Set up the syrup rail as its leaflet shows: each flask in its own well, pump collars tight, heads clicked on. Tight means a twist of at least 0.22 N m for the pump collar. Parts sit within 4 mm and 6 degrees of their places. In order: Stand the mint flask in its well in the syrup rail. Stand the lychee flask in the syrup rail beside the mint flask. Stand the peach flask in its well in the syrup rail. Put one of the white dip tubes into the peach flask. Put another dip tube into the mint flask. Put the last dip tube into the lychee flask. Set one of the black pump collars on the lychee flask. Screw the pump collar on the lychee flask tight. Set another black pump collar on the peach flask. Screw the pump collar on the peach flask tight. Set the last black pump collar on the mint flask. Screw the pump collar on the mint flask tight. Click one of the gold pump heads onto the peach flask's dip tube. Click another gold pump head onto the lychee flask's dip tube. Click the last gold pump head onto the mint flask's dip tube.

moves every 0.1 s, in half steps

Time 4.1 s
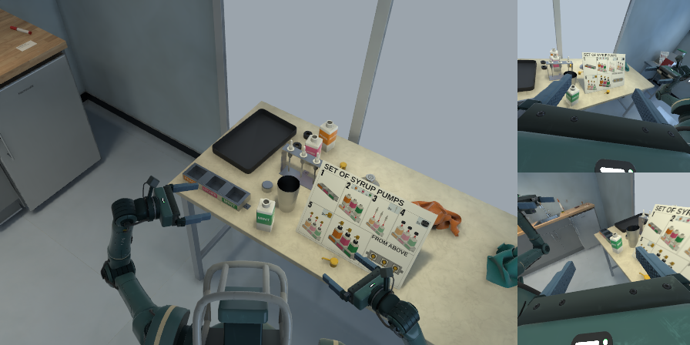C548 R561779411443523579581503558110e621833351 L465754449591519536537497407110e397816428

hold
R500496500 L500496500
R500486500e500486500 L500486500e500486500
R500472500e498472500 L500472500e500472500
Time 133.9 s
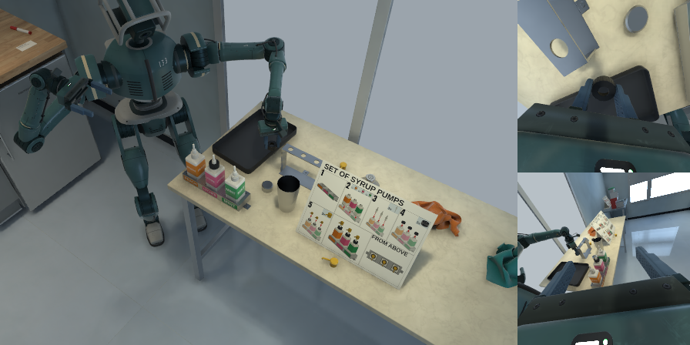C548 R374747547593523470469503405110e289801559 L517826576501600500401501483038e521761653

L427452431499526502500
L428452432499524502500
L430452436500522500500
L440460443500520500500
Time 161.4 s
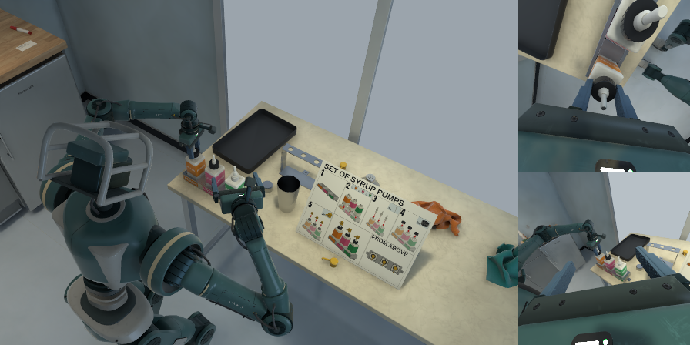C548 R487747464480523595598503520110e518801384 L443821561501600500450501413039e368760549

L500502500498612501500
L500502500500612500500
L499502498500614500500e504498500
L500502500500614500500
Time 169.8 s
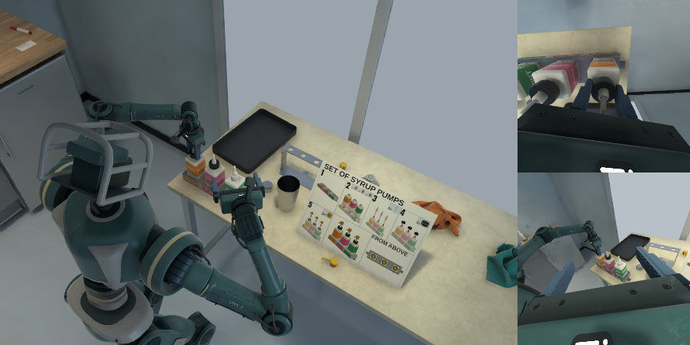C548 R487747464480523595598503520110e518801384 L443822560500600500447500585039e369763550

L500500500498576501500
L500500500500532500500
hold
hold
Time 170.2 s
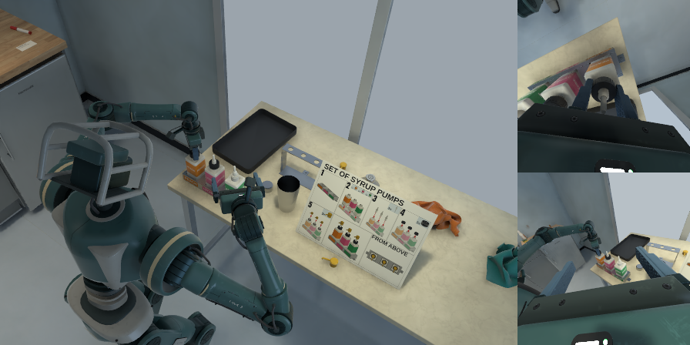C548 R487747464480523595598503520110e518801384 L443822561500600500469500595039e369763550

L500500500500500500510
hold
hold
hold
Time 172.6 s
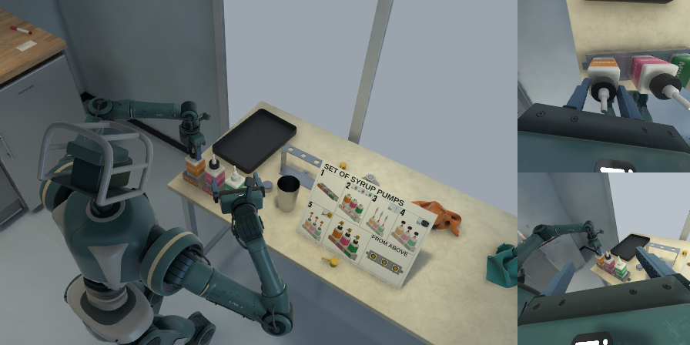C548 R487747464480523595598503520110e518801384 L444822560500600500569500428049e369758549

L500500500500394500500
L500500500500394500500
L500500500501394502500
L500500500501394502500
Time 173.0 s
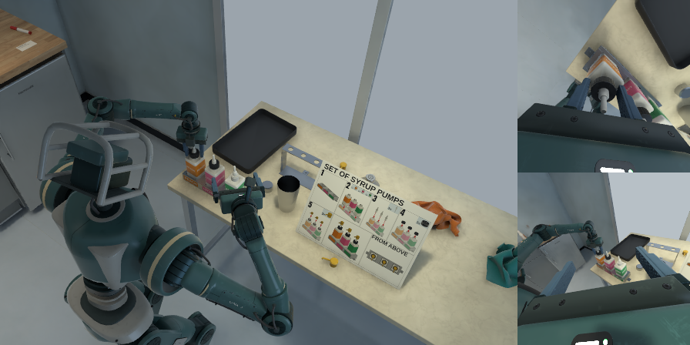C548 R487747464480523595598503520110e518801384 L443822561500600500600500498049e369758549

L500500500500394500500e504486498
L500500500500394500500
L500498500501394502500
L500500500501394502500
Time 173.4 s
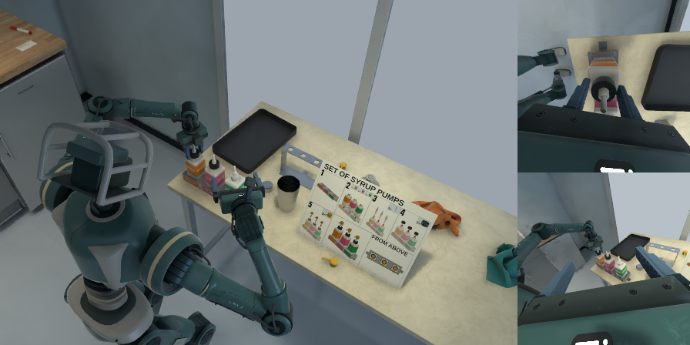C548 R487747464480523595598503520110e518801384 L444822560500600500572500569049e370755549

L500500500500406500500
L498498501500436500500
L497498499501464502500
hold
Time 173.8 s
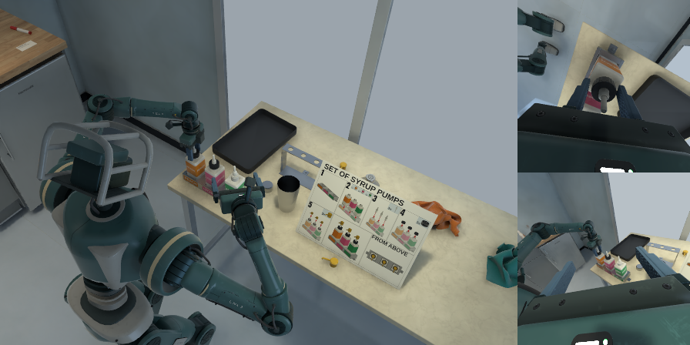C548 R487747464480523595598503520110e518801384 L443822560499600500538500593049e370754548

hold
L500500500502500499484
hold
hold
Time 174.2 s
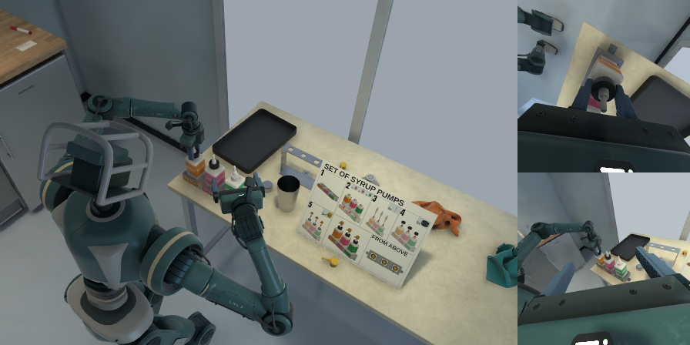C548 R487747464480523595598503520110e518801384 L443822560500600501537499593039e370754548

hold
L501500502500504500500
L501500502498538501493
L500500500498582501504
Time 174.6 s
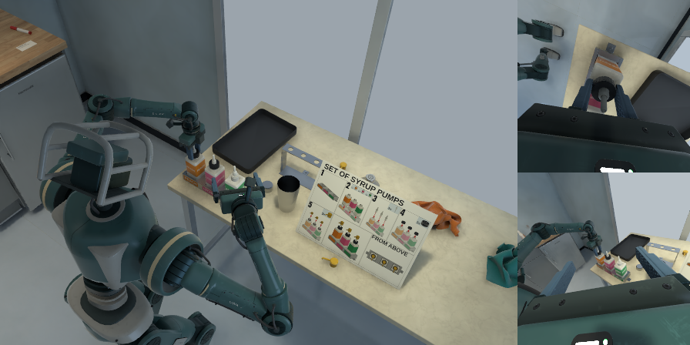C548 R487747464480523595598503520110e518801384 L443822560499600500547500588039e370755548

L500500500499606498500
L499500498499610498500
L501500497499600498500
L501500497500588500500
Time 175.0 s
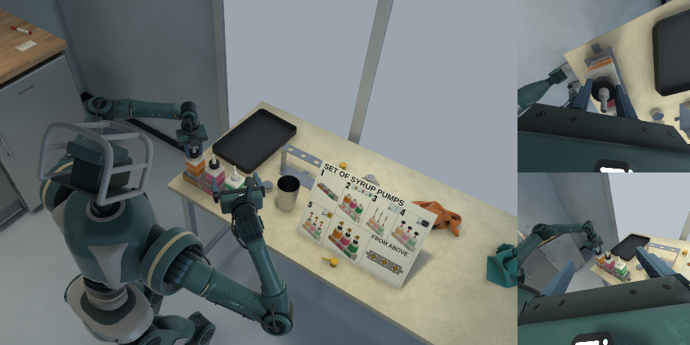C548 R487747464480523595598503520110e518801384 L443822560500600501595499531039e369757549

L502500499498578501500e502500499
L500500500498576501500
L500500500497576499500
L499500498497576499500
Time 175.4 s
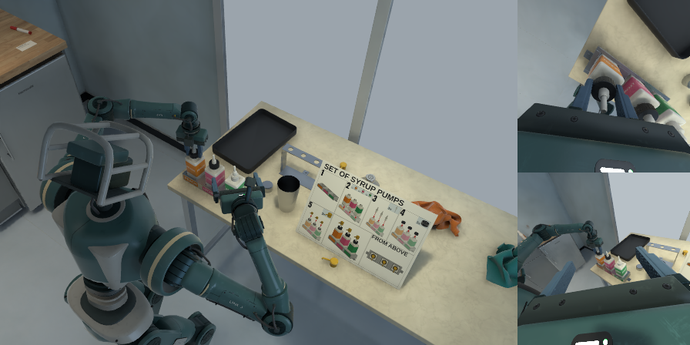C548 R487747464480523595598503520110e518801384 L443822560500600500595500469039e369757549

L499500498500576500500
L500500500500482500500
hold
hold
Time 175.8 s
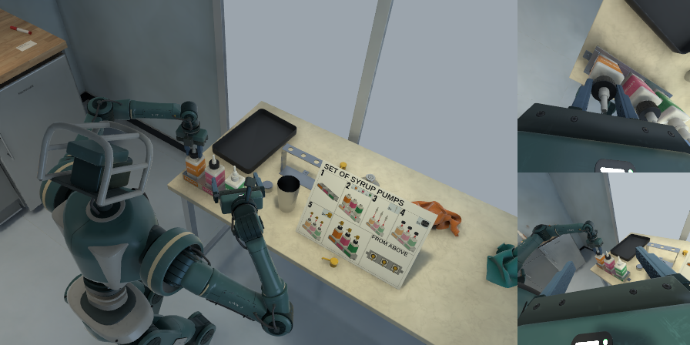C548 R487747464480523595598503520110e518801384 L443822560500600500595500470039e369758549

hold
hold
L501500502500518500500
L501500502500534500500
L500500500500526500500
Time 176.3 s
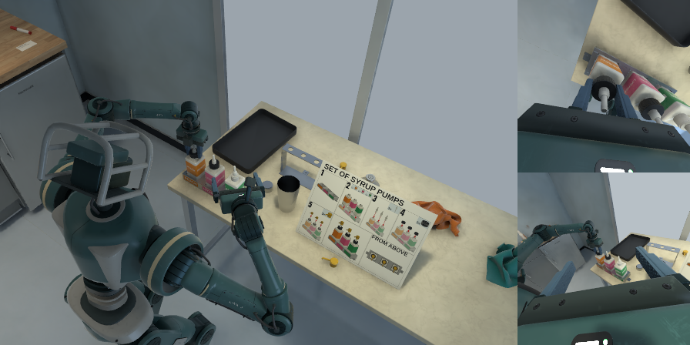C548 R487747464480523595598503520110e518801384 L443822560500600500591500458039e369758549

hold
hold
L500500500500512500500
L500500500500520500500
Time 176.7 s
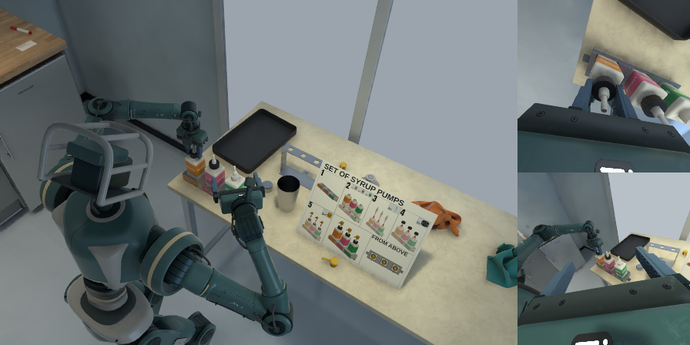C548 R487747464480523595598503520110e518801384 L443822561500600500588500453039e369758549

hold
hold
L500500500500504500500
hold
hold
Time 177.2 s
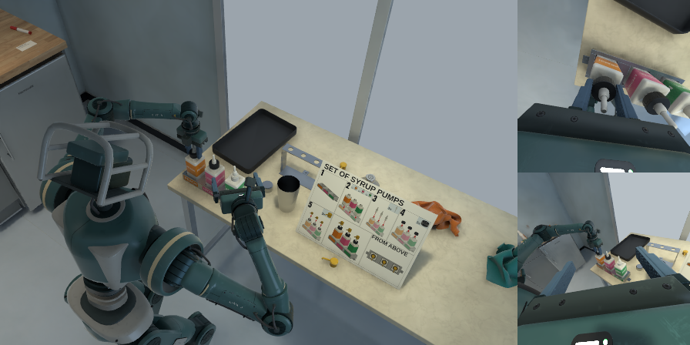C548 R487747464480523595598503520110e518801384 L443822561501600500585499448039e369759549

L500500500500502500513
hold
hold
hold
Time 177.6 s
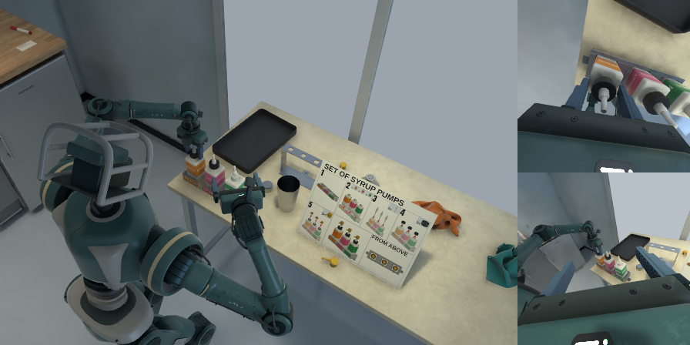C548 R487747464480523595598503520110e518801384 L443822561501600500585499448052e369759549

L500496500
L500476500
L500452500
L498426501500502500500
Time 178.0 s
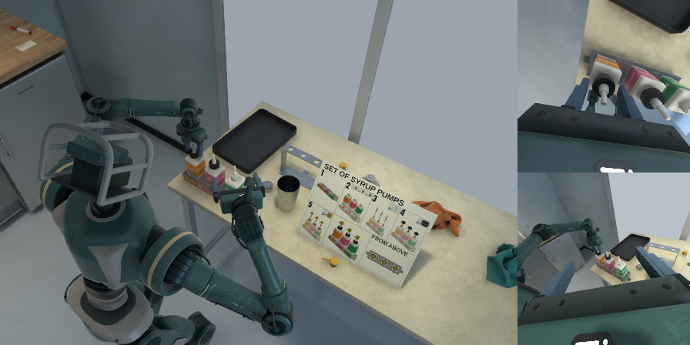C548 R487747464480523595598503520110e518801384 L443817561501600500585499447052e369756549

L492412506500506500500
L467424529500514500500
L440448550500522500500e455478499
L423470567500526500500
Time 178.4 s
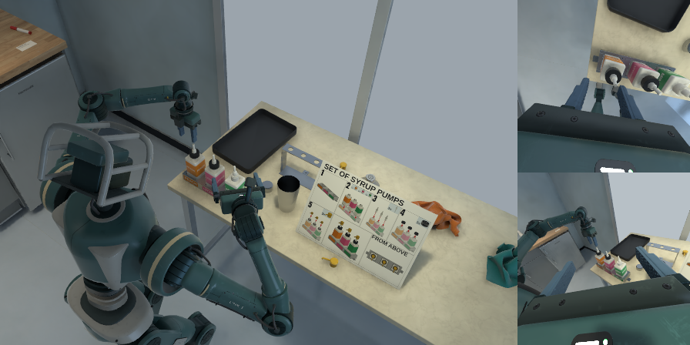C548 R487747464480523595598503520110e518801384 L439802565501600500581500441052e363750548

L418484569500528500500
L416492570500528500500
L416492570500528500500
L418492569501528502500
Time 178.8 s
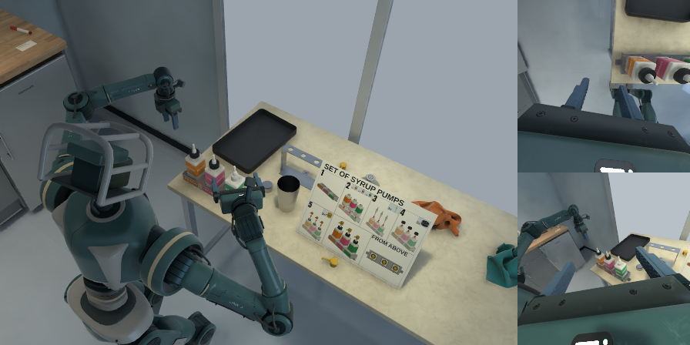C548 R487747464480523595598503520110e518801384 L419798582501600500565500424052e351752548

L421492568501526502500
L429494560500524500500
L440496550500520500500
L457496536500514500500
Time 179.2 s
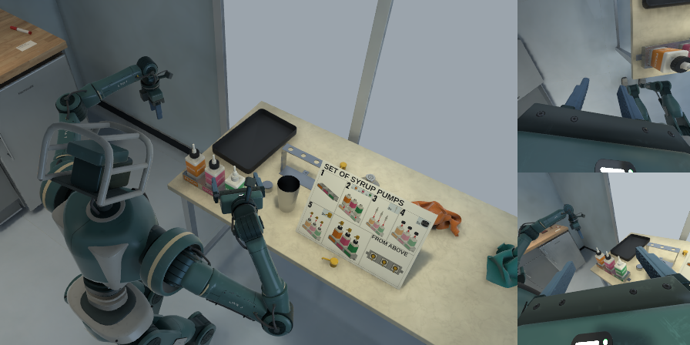C548 R487747464480523595598503520110e518801384 L404797595501600500551500414052e346753548

L473496523501508502500
L487498510501504502500
L497500504
hold
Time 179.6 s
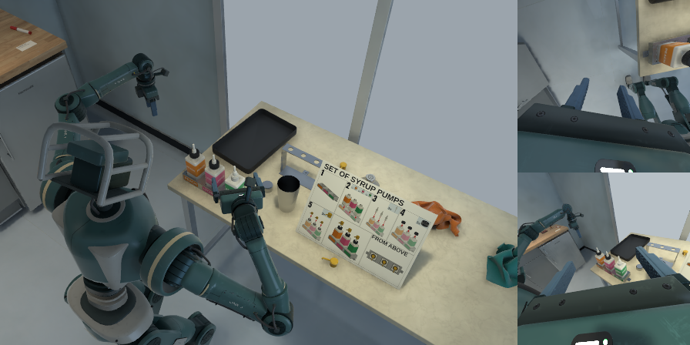C548 R487747464480523595598503520110e518801384 L400796598500600500547500412052e345753548

hold
hold
B502500495
B506499487
B510497477
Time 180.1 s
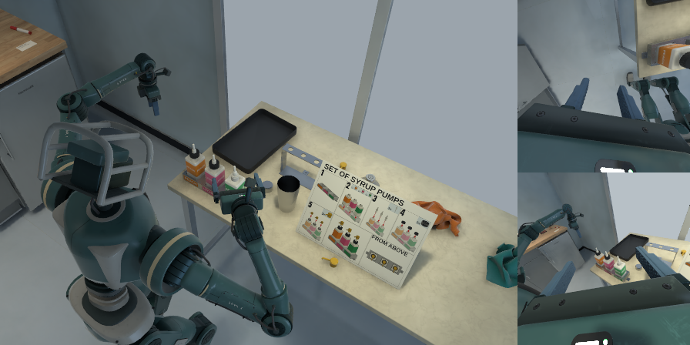C548 R488747463482523596598503518110e518801383 L404796599500600500546500411052e348753549

B514496467
B518496458
B522495450
B525493443
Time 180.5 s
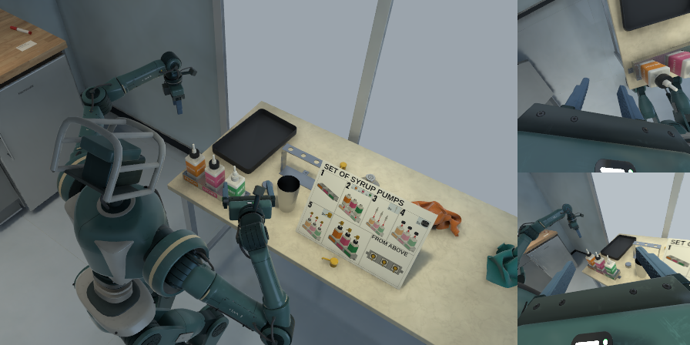C548 R498747457493523597600503506110e518801374 L430796601500600500535500406052e369753559

B528492436
B530492431
B532491426
B534491422
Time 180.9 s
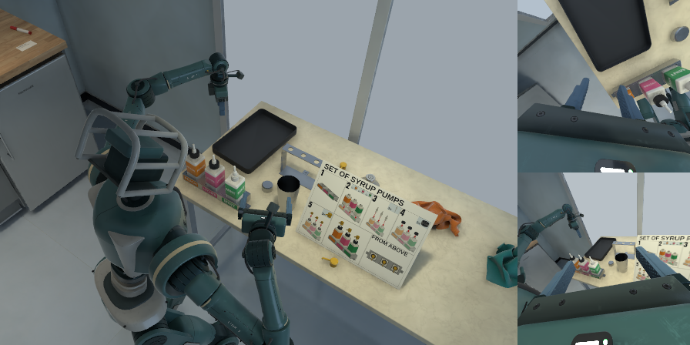C548 R512747444513523597599503486110e515801358 L475797599500600500515500401052e406753570

B535490419
B535490419
B535490418
B535490419
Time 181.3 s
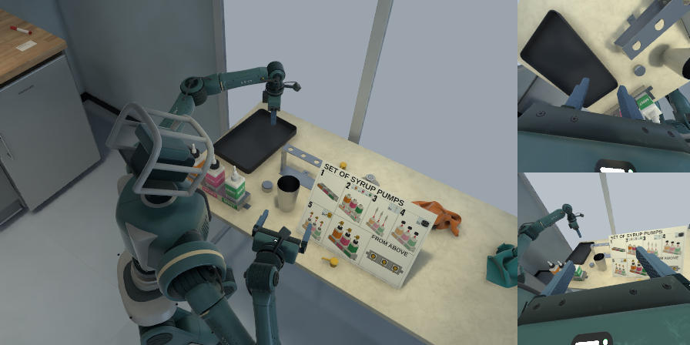C548 R524747427533523592594503465110e507801341 L521797586500600500494500400052e453753572

B534490421
B533491424
B531491429
B528492435
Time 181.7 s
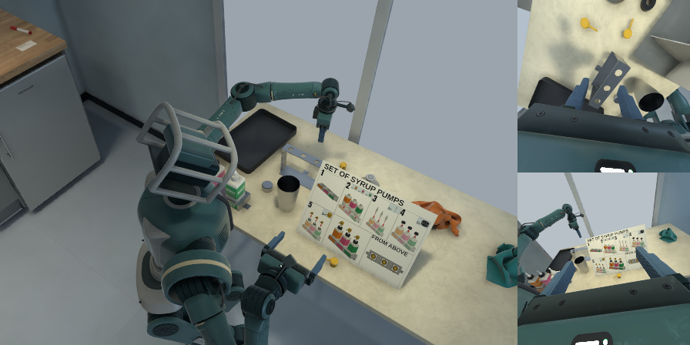C548 R534747404556523580582503442110e496801326 L571797559500600500469500405052e497753564

B525493441
B523495448
B519495456
B515496464
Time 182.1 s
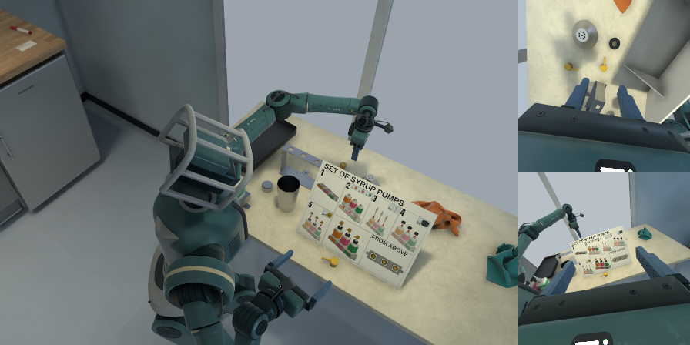C548 R536747389567523570572503430110e487801318 L598797536500600500454500411052e525753553

B511497473
B508499483
hold
hold
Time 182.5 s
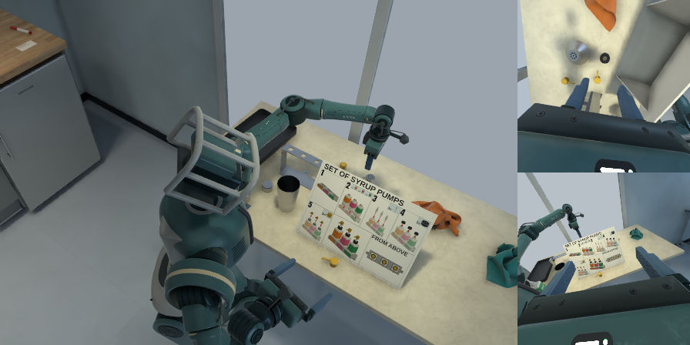C548 R537747383571523566567503426110e484801316 L607797526500600500449500414052e535753548

hold
hold
hold
hold
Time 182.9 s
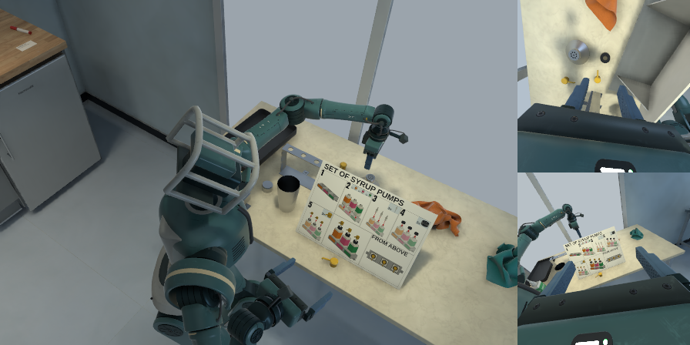C548 R536747384571523566568503426110e484801316 L606796527500600500449500414052e534753548

hold
L502524498496510498504
L502548498493522493500
L504568498489528491500
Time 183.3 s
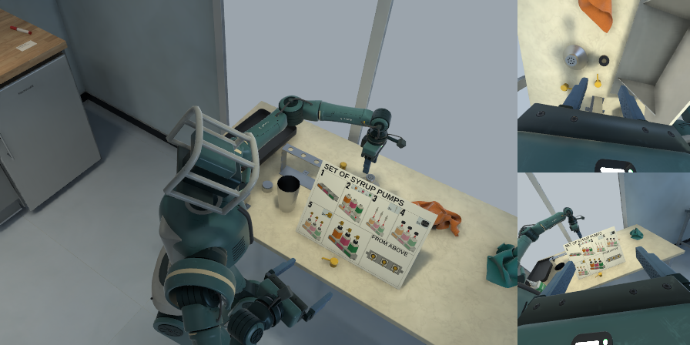C548 R536747384571523566568503426110e484801316 L607803526503600496440499420056e533755550

L504574498487532491500
L504578496487534489500
L504578496485534488500
L502578496485534488500
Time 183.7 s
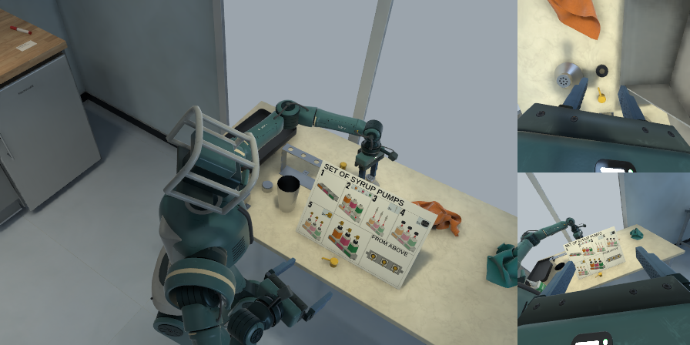C548 R536747384571523566568503426110e484801316 L607820526508598484422497437056e530764554

L502576496487534489500
L502576496487534489500
L500574496487532491500
L500566498489528491500
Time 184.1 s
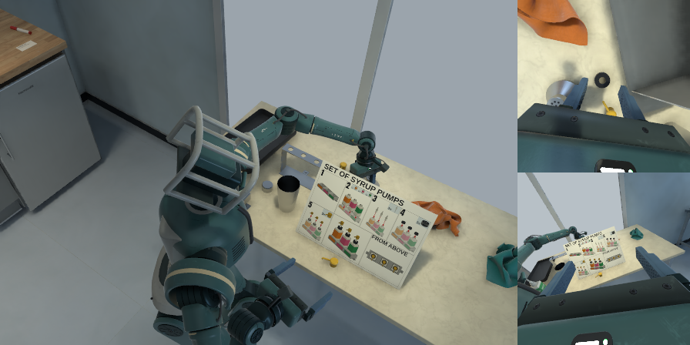C548 R536747384571523566568503426110e484801316 L608836525511596473409498458056e529771555

L500552498491524491500
L500538498492516495500
L500528498496510498500
hold
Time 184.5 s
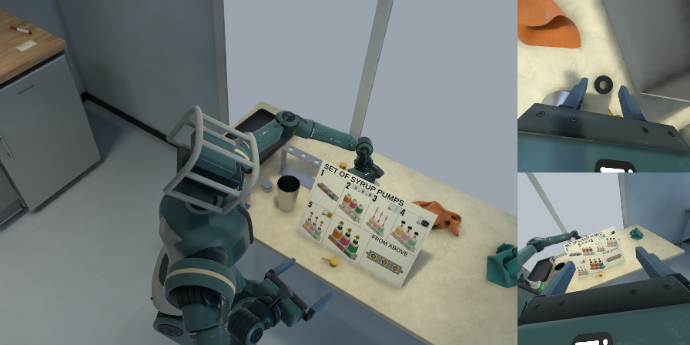C548 R536747384571523566568503426110e484801316 L608844525511594468405500469056e529776555

L500504500
hold
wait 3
L498500500
hold
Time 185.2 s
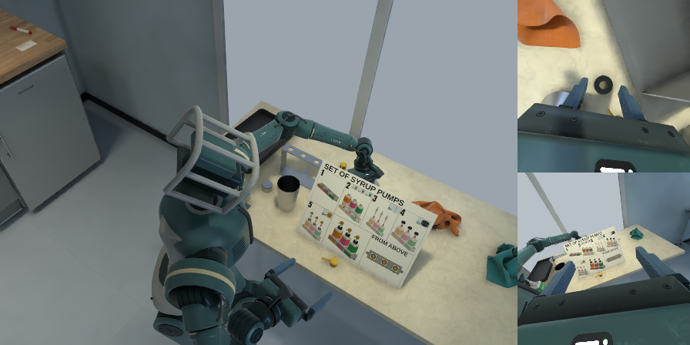C548 R536747384571523566568503426110e484801316 L608844524511594468405500469056e529776555

hold
hold
L498522496
L497544494
L499550494498502500500
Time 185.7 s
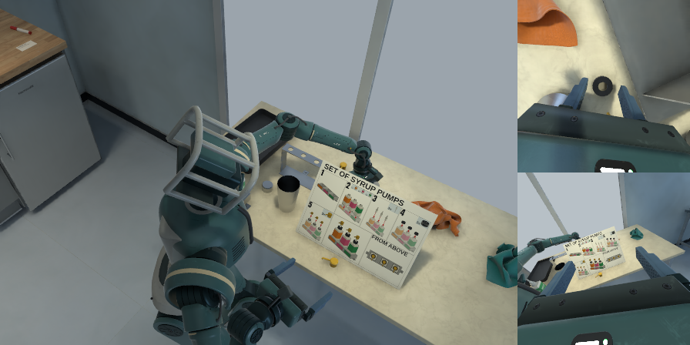C548 R536747383571523566568503426110e484801316 L607849524511594468405500468056e530778554

L500540498e507510491
L500522500
L500508500
hold
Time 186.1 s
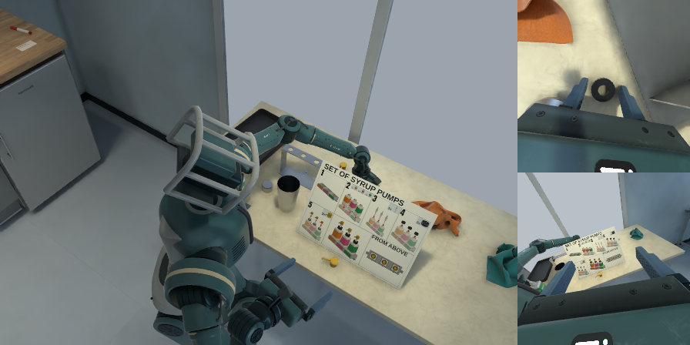C548 R536747384571523566568503426110e484801316 L607854523510594467405500469056e531780553

L500500500500500500477
hold
hold
hold
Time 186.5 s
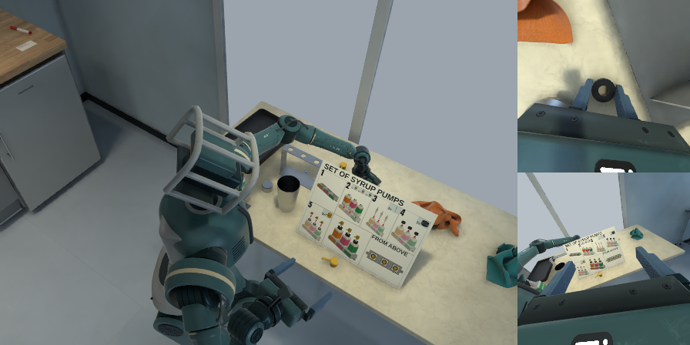C548 R536747384571523566568503426110e484801316 L607854523510594467405500469039e531780553

hold
hold
L500500500500500500493
L500500500500500500504
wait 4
L500476500
L500450500
L502424500
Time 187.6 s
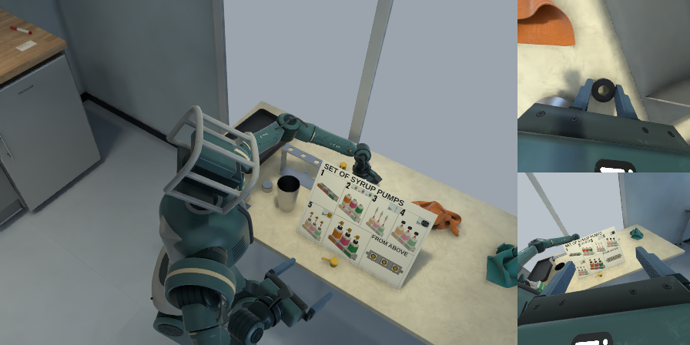C548 R536747384571523566568503426110e484801316 L607851523510594467405500469039e530778554

L500410500
L500398500
L500394500
L500394498
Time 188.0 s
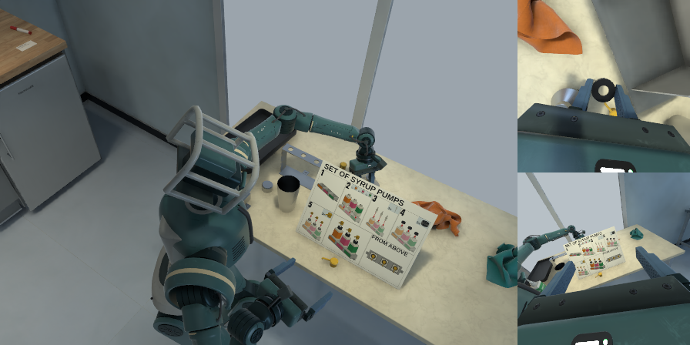C548 R536747384571523566568503426110e484801316 L607831524511594467405500469039e528770556

L500396498
L500406500
L502420500
L502442500
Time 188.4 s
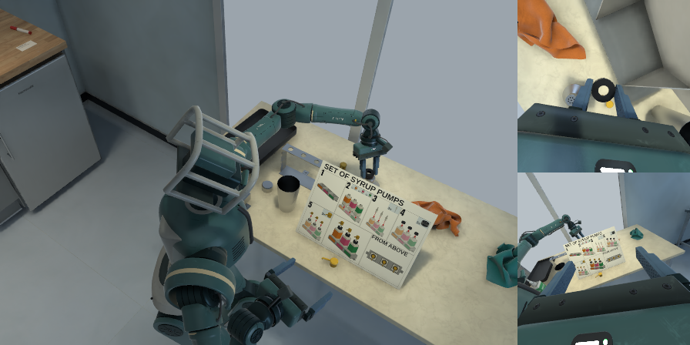C548 R536747384571523566568503426110e484801316 L607808524511594467405500469039e528764556

L500462500
L500482500
hold
hold
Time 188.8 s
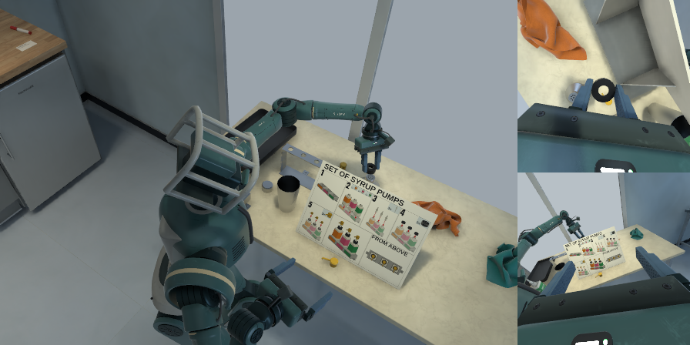C548 R536747384571523566568503426110e484801316 L607803524510594467405500469039e528762556

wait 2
B499500503
B498498510
B496496521
B493494533
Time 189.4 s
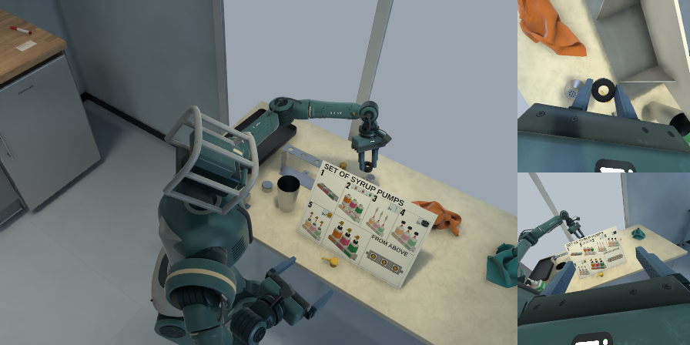C548 R537747385569523568570503428110e486801316 L604803527511594467406500466039e524762557

B490493545
B489492554
B488490561
L500500498 B486488568
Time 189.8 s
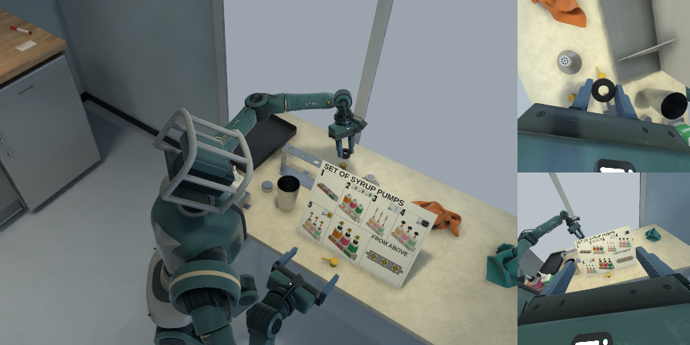C548 R540747395558523578580503440110e501801318 L584803546516594469412500452039e501762563

B485487574
B485487577
B485487578
B484486579
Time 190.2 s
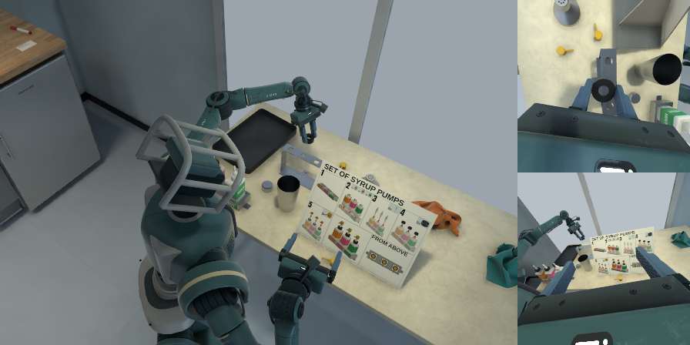C548 R542747409539523589591503460110e521801326 L551803566523594474425500434039e465762564

B484486578
B485487573
B487489568
B488490562
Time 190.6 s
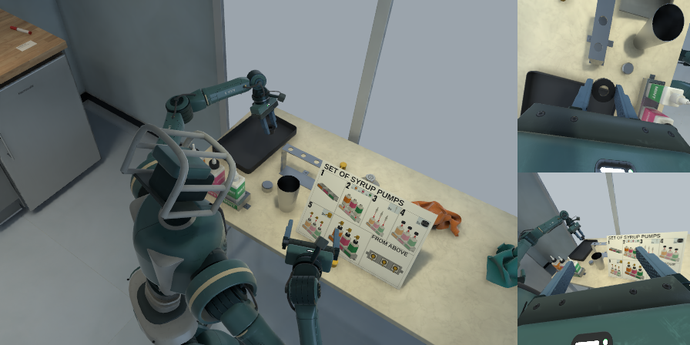C548 R540747423518523596598503481110e538801337 L515803577528594480442500419039e432762557

B489491554
B491493544
B494495533
B496496522
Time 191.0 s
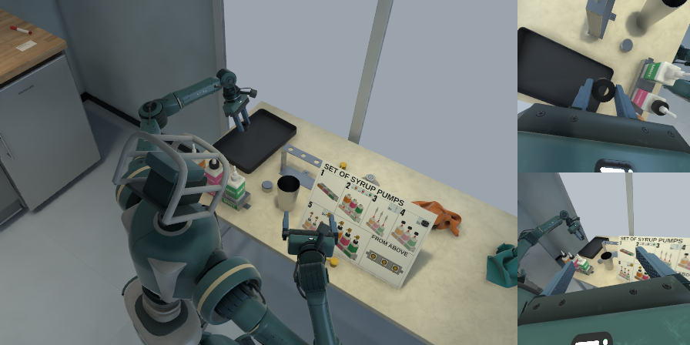C548 R538747431505523597600503494110e548801346 L491803581531594484453500412039e412762549

B498498511
hold
hold
hold
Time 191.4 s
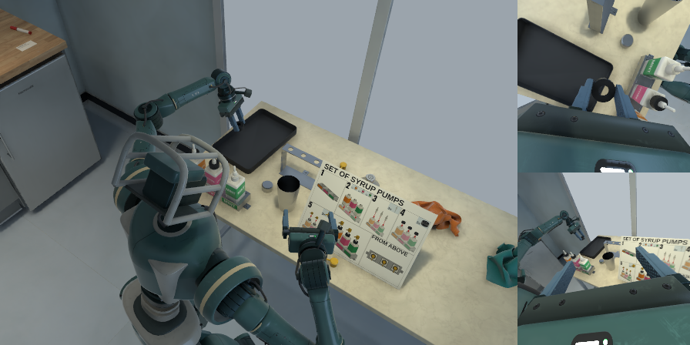C548 R538747432503523597600503496110e549801347 L488803581531594484455500411039e410762548

hold
L498496476500498500500
L497494451500496500500
L497488428500494500500
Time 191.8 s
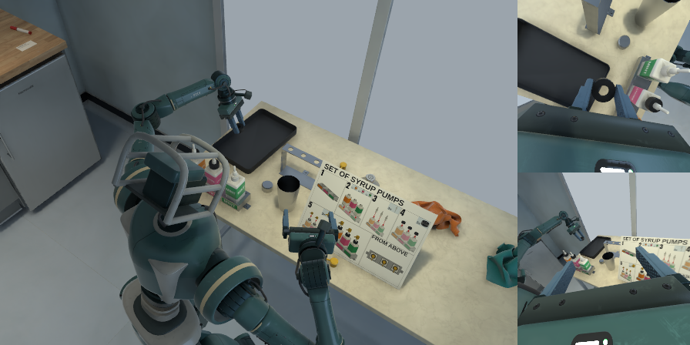C548 R538747433503523597600503496110e549801347 L488802576531594485456500410039e406762547

L496486411499492498500
L496486398497492500500
L495484391497492500500
L497484390498490501500
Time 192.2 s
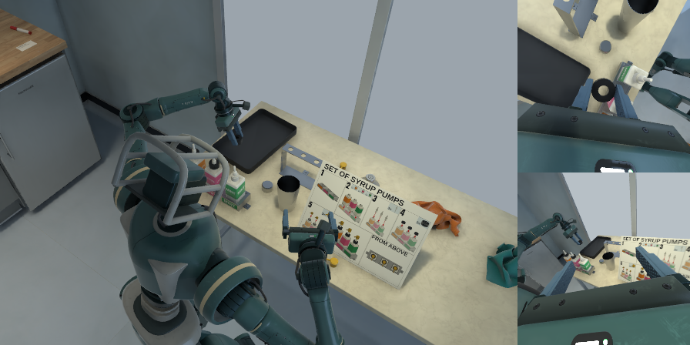C548 R538747432503523597600503496110e549801347 L487799558532594486461500408039e397762546

L496486393500490500500
L496498401500492500500
L495510417497494500500
L497522448497494500500
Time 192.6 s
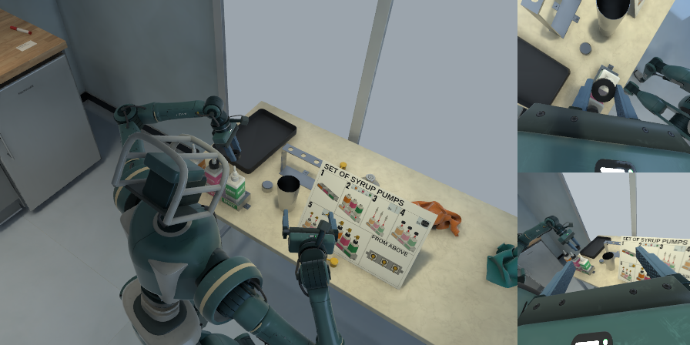C548 R538747432503523597600503496110e549801347 L485798535533594489468500405039e393762545

L498528476
L501520492
hold
L500502500
hold
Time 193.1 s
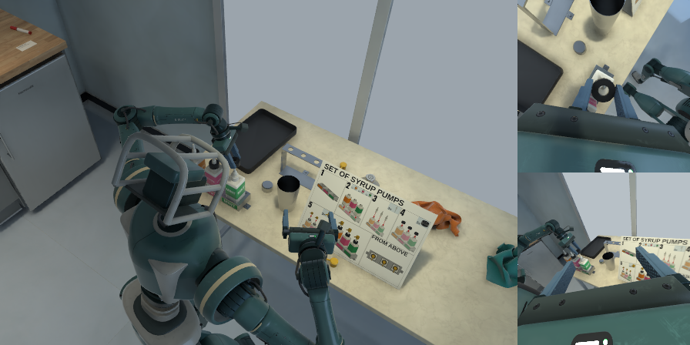C548 R538747432503523597600503496110e549801347 L485802532534594489469500405039e393763545

hold
hold
L500510500
L500522500
L500530500e492502499
